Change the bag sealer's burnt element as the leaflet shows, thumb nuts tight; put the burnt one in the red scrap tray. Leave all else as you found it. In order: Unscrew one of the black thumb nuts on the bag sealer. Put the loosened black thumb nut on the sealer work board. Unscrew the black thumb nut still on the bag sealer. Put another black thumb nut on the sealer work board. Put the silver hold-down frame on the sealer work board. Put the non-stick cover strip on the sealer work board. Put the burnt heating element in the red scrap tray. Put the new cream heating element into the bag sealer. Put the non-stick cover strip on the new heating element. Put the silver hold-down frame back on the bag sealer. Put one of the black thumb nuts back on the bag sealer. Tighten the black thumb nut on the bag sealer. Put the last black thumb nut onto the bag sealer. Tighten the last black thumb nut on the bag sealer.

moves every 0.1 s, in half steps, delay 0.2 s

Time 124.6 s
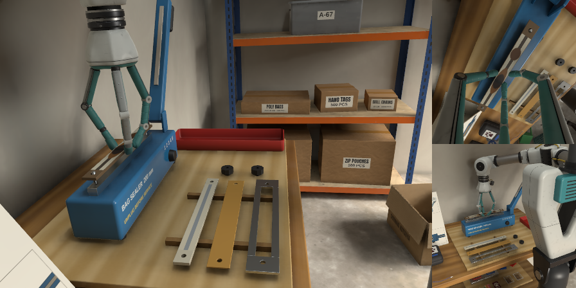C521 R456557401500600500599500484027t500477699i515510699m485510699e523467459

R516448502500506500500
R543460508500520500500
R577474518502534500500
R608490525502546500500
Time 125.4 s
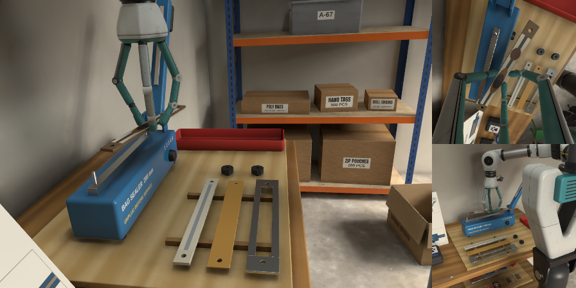C521 R474548406499600500591501458027t500477699i515510699m484510699e531459476

R610510567500572498500e572494588
R594514586500576498500e580494586
R581516599500578496500
R567520609500580496500
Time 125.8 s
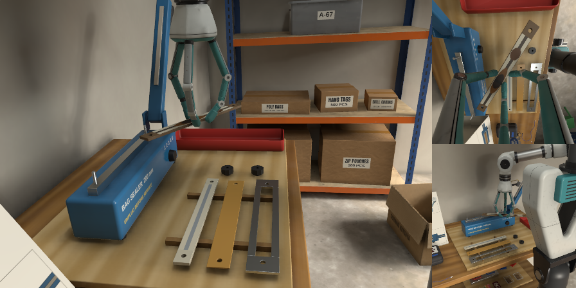C521 R491549414498600500572501430027t500477699i515510699m484510699e540458487

R553518616500580498500
R542522619500576498500
R533526616500570498500
R519536610500558498500e580516548
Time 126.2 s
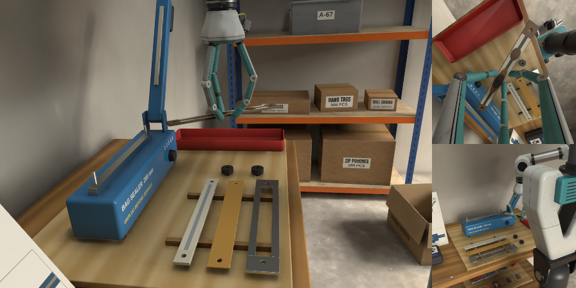C521 R503553433500600500533500406027t500477699i515510699m484510699e555459502

R504546603502548500500
R489554591502534500500
R480558576502524500500
R480554556502516500500
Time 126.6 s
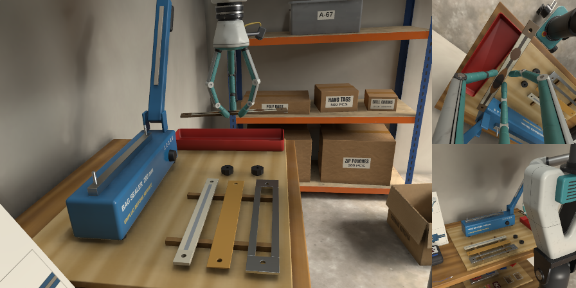C521 R507559452500600499497499400027t500477699i515510699m484510699e569462511

R482544534
R490526515
hold
hold
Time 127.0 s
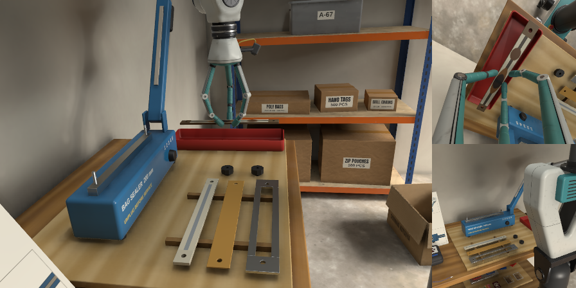C521 R504568463500600500485500401027t500477699i515510699m484510699e571466512

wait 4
R500496496
hold
hold
R502512496e504518502
R502528498500498500500e504526502
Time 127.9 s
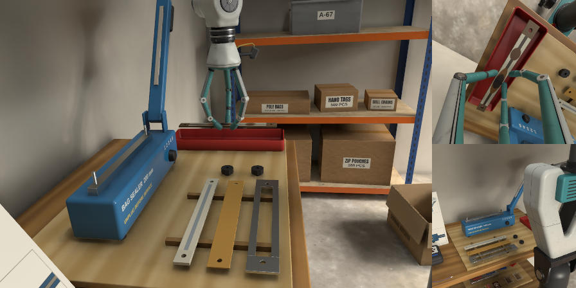C521 R503570464500600500484500401027t500477699i515510699m484510699e571466512

R502542498e498526500
R500544498
R502540498
R502530498
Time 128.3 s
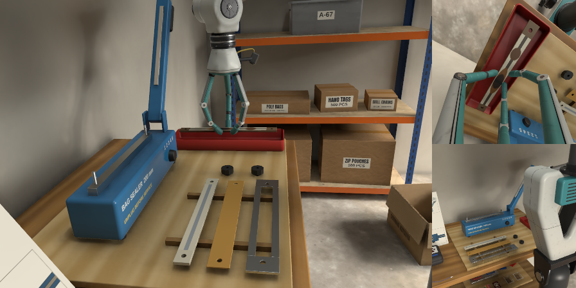C521 R503575464500600500485500401027t500477699i515510699m484510699e570470512

R504518498
hold
hold
hold
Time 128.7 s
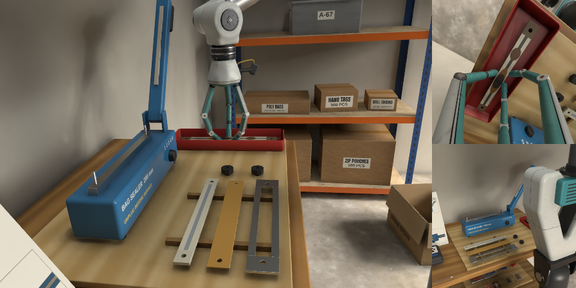C521 R503580464500600500485500401027t500477699i515510699m484510699e569471511

Rt500506498i499496499m500496499
Rt500502500i500499500m500499500
Rt500499500i501500500m499500500
Rt500499500i501501500m499501500
Rt500499500i502501500m498501500
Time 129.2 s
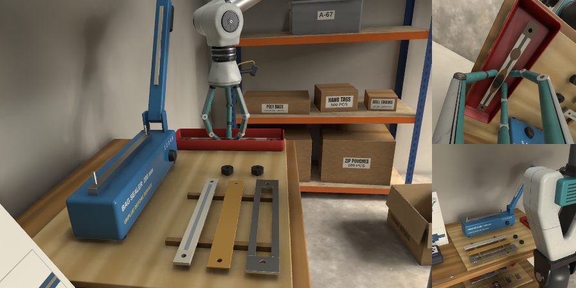C521 R503580464500600500485500401028t500476700i516510699m484510699e569472511

Rt500498500i503501500m497501500
Rt500495500i507503500m493503500
Rt500496500i507503500m493503500
hold
